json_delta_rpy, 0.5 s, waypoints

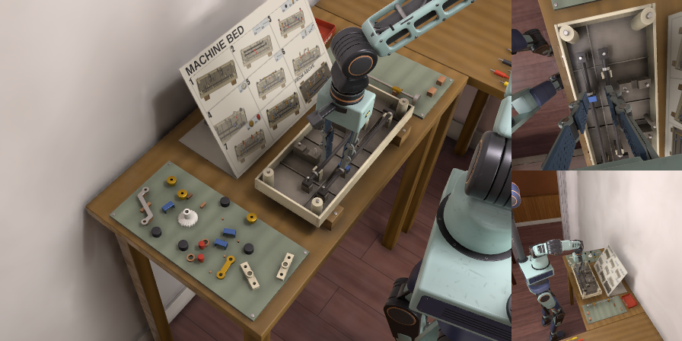R 326 -130 112, 1 0 -100, 98 -17 1, 31. Base. Camera 160 663 1093, 25 -56 -79, -92 -40 -1

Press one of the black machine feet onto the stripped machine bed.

{"arm": {"position": {"x": 148.2, "y": 102.2, "z": 11.1}, "rotation": {"roll": 0.0, "pitch": 0.2, "yaw": 20.9}}, "base": {"forward": -0.2, "left": -0.2, "turn_left": 0.0}}
